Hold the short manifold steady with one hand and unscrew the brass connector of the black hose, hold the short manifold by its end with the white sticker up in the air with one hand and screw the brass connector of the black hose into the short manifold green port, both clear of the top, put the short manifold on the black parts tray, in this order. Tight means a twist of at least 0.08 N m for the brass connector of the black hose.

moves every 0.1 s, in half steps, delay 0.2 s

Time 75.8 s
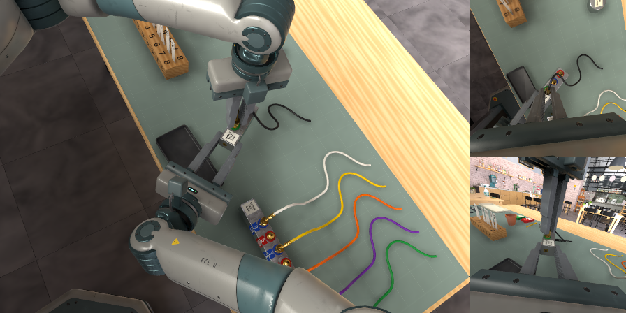C566 R519664330546527585588500453034e548600234 L521656336499600499599501510015e438599354

L499498498500654500500e504500500
L501498497500654500500
L501496497500654500500
L500496496499654498500
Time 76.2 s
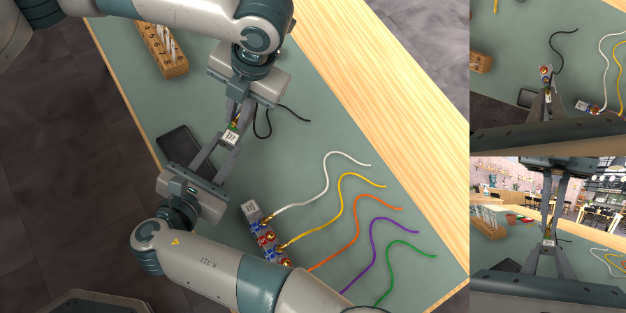C566 R519664330545527585588500453034e548600234 L521656336499600499566499425015e438599354

L498498496499630498500e503500501
L498498496499586498500
L498498496500518500510
L500496496502446499506
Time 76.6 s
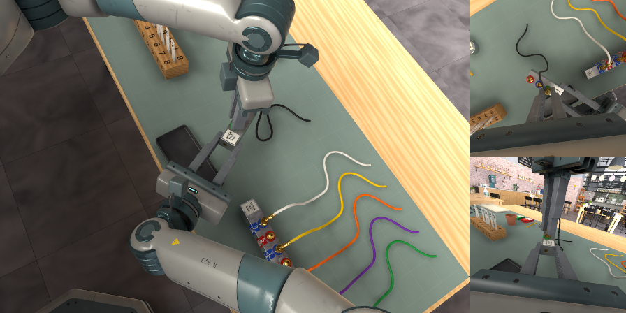C566 R519664330546527585588500453034e548600234 L521656336499600499504499400015e438599354

L500496496503392501500
L499496498501362502500e504500500
L499498498501350502500
L499498498501346502500
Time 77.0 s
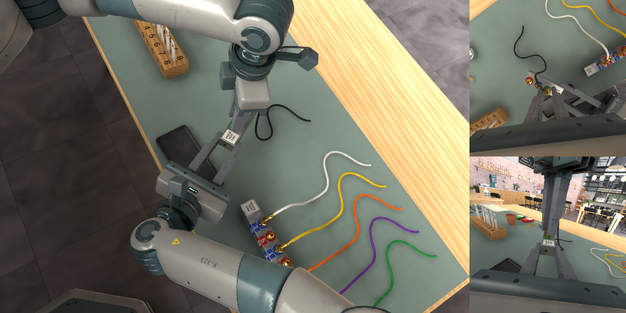C566 R519664330545527585588500453034e548600234 L521656336500600499540499408021e438599354

L499498498501346502500
L498498496501346502500e504500500
L498498496501346502500
L498498496501346502500
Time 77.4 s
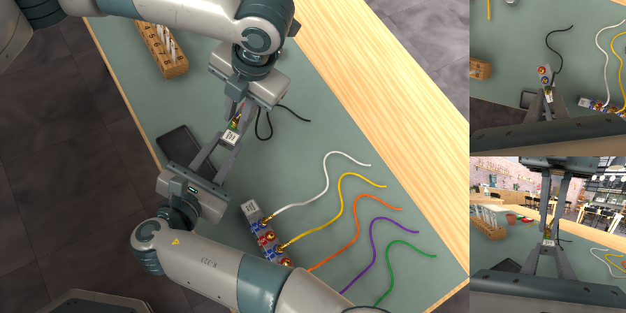C566 R519664330545527585588500453034e548600234 L521656336499600499595500469021e439599354

L501496497502352499500e503500501
L501496497502392499500
L499496498500444500489
L498496496500520500500
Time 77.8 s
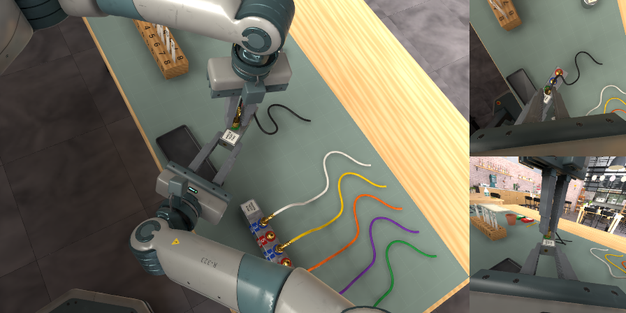C566 R519664330545527585588500453034e548600234 L521656336499600499592501540021e439598354

L498498496500584500500
L500498496499628498500e504502500
L500498496499646498494
L498498496499652498500
